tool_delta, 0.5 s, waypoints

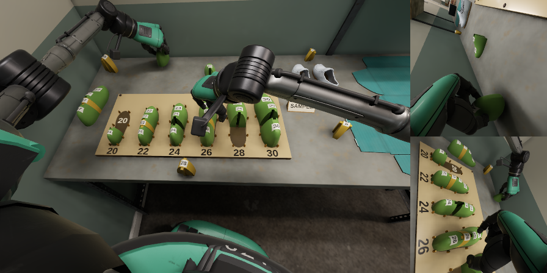R 1 372 307, 15 97 17, -72 -1 69, 30, tips 15 15 124, 15 79 126, 7 43 74, -10 40 65, -22 40 59. L -193 425 656, 2 86 51, -100 0 5, 17, tips 15 -24 124, 15 -67 125, 6 -44 66, -10 -41 58, -21 -40 53. Base. Head 20 51. Camera 465, -4 85 53, 100 4 0

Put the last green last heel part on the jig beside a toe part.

R434425515510507544500t500501500i500500499m500500500r500500500l500499501 L477462424501500501485t502478494i503521493m500499496r499498497l500499498 B500500500 E500499
